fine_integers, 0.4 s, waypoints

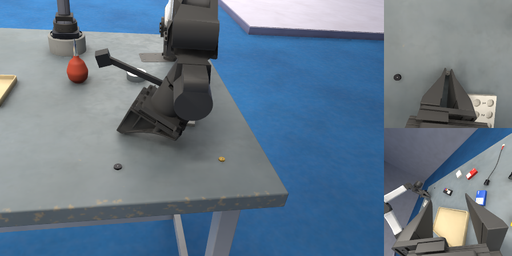R 295 -376 131, 79 56 -25, 30 -70 -65, 75. L 440 116 14, -20 -41 -89, -91 42 1, 11. Camera 965 72 361, -79 27 -55, 26 96 10
29506,-37561,13092,-20109,1117,-12162,7500,44000,11560,1418,14628,-22931,3456,1065

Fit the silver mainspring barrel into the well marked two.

29506,-37568,13093,-20109,1118,-12163,7500,41256,14646,4566,15297,-23215,4219,805
